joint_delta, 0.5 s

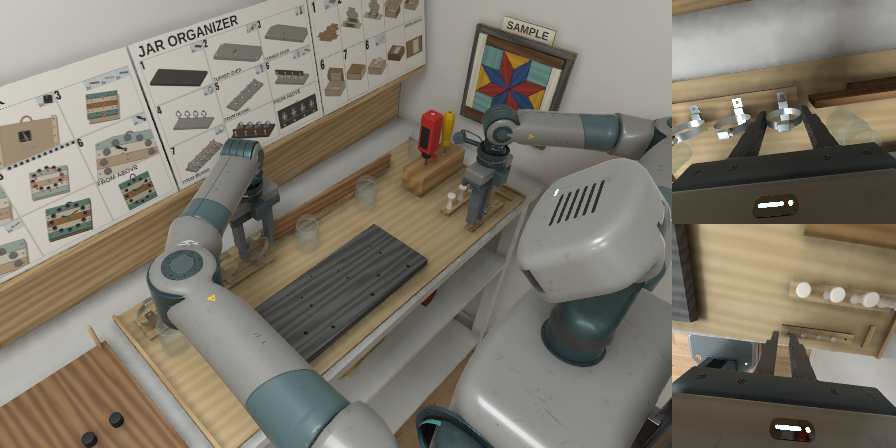R joints 92 86 -91 124 -88 89 -141, 425 -476 58, 0 3 -100, -2 -100 -3, 20. L joints 91 4 -91 60 91 -88 56, 722 -24 54, 1 -1 -100, 0 -100 1, 63. Torso joints 619. Base. Camera 13 413 887, 52 -51 -68, -70 -71 0

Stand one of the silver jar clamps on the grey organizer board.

L545484521544531457559490 B500500500
